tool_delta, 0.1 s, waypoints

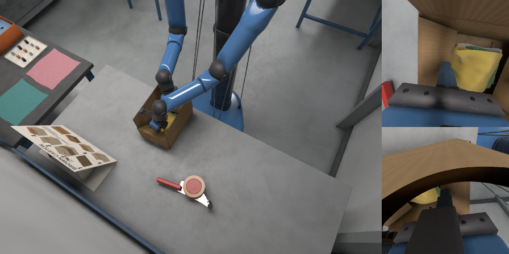R -150 1152 682, 12 98 -13, 49 6 87, 0. L -234 1155 538, -22 98 -3, 49 13 86, 0. Base. Camera 1239, -4 90 43, 100 5 0

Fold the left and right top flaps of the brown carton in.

R498496489499500500500 L502503487500501500501 B500500500
